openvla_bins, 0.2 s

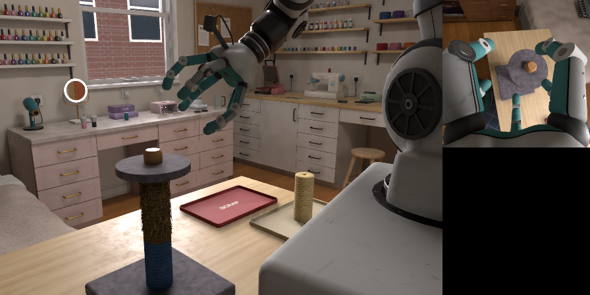R -54 -75 688, -71 70 -11, 11 26 96, 108, tips 0 -66 147, 57 -18 147, 35 48 147, -35 48 147, -57 -18 147. Camera 519, -1 -97 -25

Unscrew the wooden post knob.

120 120 129 106 162 96 145 128 133 128 122 130 128 125 124 128 131 124 128 133 130 128
